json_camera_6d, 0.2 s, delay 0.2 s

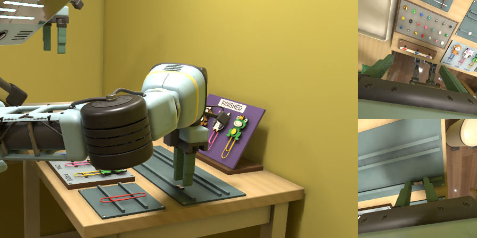R 9 127 981, -5 98 21, 48 21 -85, 29. L -367 -209 1325, -5 98 20, 57 19 -80, 110. Base. Camera 346, 5 -98 -20
{"right": {"position": [0.009, 0.127, 0.981], "rotation": [0.875, -0.058, 0.481, 0.481, 0.207, -0.852], "gripper": 0.029}, "left": {"position": [-0.367, -0.209, 1.325], "rotation": [0.820, -0.073, 0.567, 0.569, 0.195, -0.799], "gripper": 0.110}, "base": [0.000, 0.000, 0.000]}

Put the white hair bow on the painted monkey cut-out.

{"right": {"position": [0.009, 0.139, 0.982], "rotation": [0.871, -0.058, 0.487, 0.488, 0.207, -0.848], "gripper": 0.029}, "left": {"position": [-0.367, -0.209, 1.324], "rotation": [0.820, -0.073, 0.567, 0.569, 0.195, -0.799], "gripper": 0.110}, "base": [0.000, 0.000, 0.000]}
